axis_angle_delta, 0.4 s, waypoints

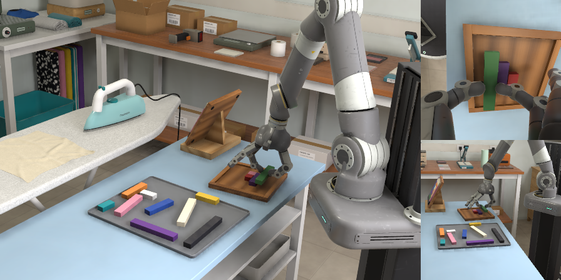R 217 -372 832, 12 -7 -99, 84 -52 14, 17, tips 0 -22 158, 30 111 167, 0 18 160, -30 111 168. Base. Camera 654 1381 1698, -13 -91 -39, -99 12 5

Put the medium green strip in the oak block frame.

position: 0.1 -0.1 -0.7; rotation: -0.18 0.42 0.89 0.2; gripper: 0.2; thumb: 0.0 0.2 -0.1; index: 0.0 0.0 -0.1; middle: 0.0 -0.4 -0.2; ring: 0.0 0.0 0.0
base: 0.0 0.0 0.0
